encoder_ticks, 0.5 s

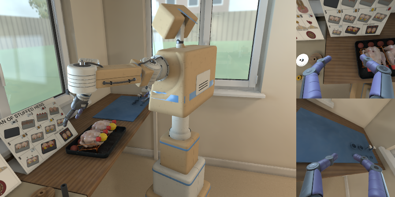R joints 0 21 -25 109 28 -47 73, 494 -308 133, 86 -13 -49, 13 -88 45, 39, tips 0 -28 146, 0 28 147. L joints 121 83 -115 137 -80 -25 -110, 360 462 263, 52 18 -84, 33 -95 0, 75, tips 0 46 146, 0 -46 147. Torso joints 589. Base. Camera -462 961 659, 55 -77 -32, -82 -58 -3
2045,2288,1759,3288,2369,1518,2876,39,0,-28,146,0,28,147,3428,2991,735,3606,1134,1760,799,75,0,46,146,0,-46,147,589,0,0,2048

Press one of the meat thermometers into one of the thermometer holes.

2202,2194,2068,3162,2174,1286,3087,40,0,-27,146,0,28,147,3428,2990,735,3606,1133,1759,801,76,0,46,146,0,-46,146,589,0,0,2048
